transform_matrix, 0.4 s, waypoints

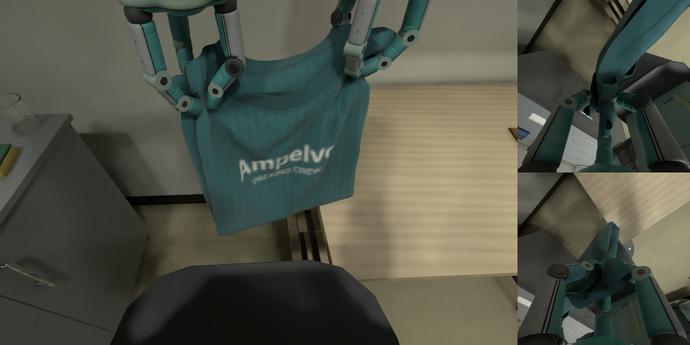R 394 -143 382, 0 0 -100, -92 -39 0, 2, tips 0 -15 144, 6 5 141, -4 4 141. L 342 47 381, 0 0 -100, -22 -98 0, 6, tips 0 10 147, 7 -10 147, -10 -3 147. Base. Head -3 50. Camera 103 -5 536, 64 -3 -77, -5 -100 0
right matrix: 0.385 -0.923 0.002 0.394 -0.923 -0.385 -0.001 -0.143 0.001 -0.001 -1.000 0.382; gripper: 0.002; thumb: 0.000 -0.015 0.144; index: 0.006 0.005 0.141; middle: -0.004 0.004 0.141
left matrix: 0.976 -0.217 -0.004 0.342 -0.217 -0.976 -0.003 0.047 -0.003 0.003 -1.000 0.381; gripper: 0.006; thumb: 0.000 0.010 0.147; index: 0.007 -0.010 0.147; middle: -0.010 -0.003 0.147
base: 0.000 0.000 0.000
head: -0.052 0.873

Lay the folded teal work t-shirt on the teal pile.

right matrix: 0.177 -0.984 0.002 0.368 -0.984 -0.177 -0.002 -0.124 0.002 -0.002 -1.000 0.384; gripper: 0.023; thumb: 0.000 0.012 0.126; index: -0.021 -0.012 0.117; middle: 0.021 -0.012 0.117
left matrix: 0.906 -0.422 0.002 0.359 -0.422 -0.906 0.005 0.074 0.000 -0.006 -1.000 0.384; gripper: 0.045; thumb: 0.000 -0.023 0.123; index: -0.029 0.017 0.108; middle: 0.030 0.017 0.108
head: -0.050 0.873
